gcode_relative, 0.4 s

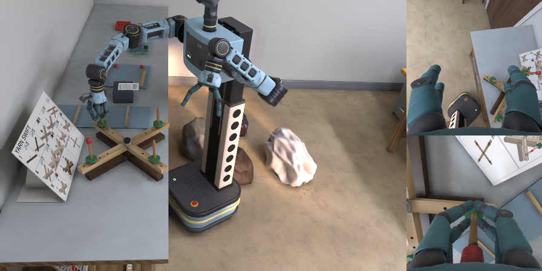R 620 -51 139, 10 9 -99, 33 -94 -5, 0, tips 19 -7 131, 19 5 131, -19 11 131, -19 -14 131. L 402 471 435, 42 24 -88, 73 -67 16, 112, tips 19 66 131, 19 -66 131, -19 -66 131, -19 66 131. Base. Camera 1077 1394 1196, -47 -63 -61, -83 55 7

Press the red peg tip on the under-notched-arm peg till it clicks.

T1 G91 G1 X0.4 Y-2.0 Z-12.2 A1.8 B0.1 C0.0 S0.0
T1 M100 (thumb) 0.0 -1.2 0.4
T1 M100 (index) 0.0 1.2 0.8
